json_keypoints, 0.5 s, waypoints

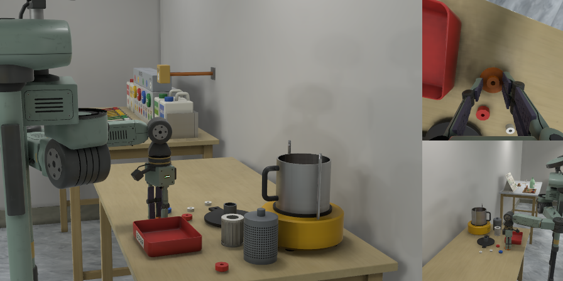R 469 336 25, -1 0 -100, -32 95 0, 39. Base. Camera 153 -1314 557, 27 95 -19, 96 -27 0
{"arm": {"points": [470.0, 336.1, 145.4, 478.8, 308.3, 25.3, 460.1, 363.9, 25.4]}, "base": [0.0, 0.0, 0.000]}

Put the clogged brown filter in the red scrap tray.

{"arm": {"points": [489.6, 314.2, 291.3, 500.5, 270.3, 171.5, 478.4, 357.2, 171.2]}, "base": [-0.1, 0.0, 0.000]}
